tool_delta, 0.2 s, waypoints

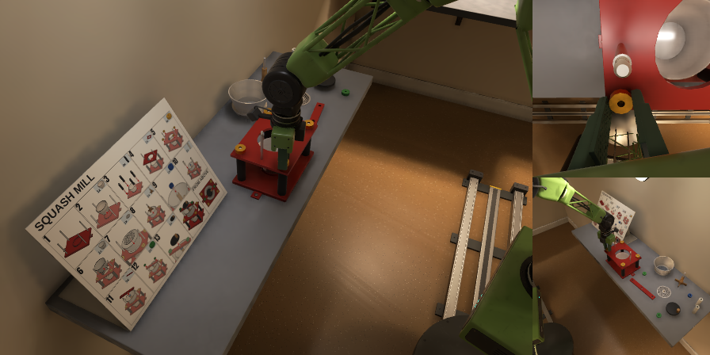R 51 736 760, 0 100 1, 18 -1 98, 27. Base. Camera 855, 1 72 70, 100 -1 0

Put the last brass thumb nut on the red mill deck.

R501501501500500541474
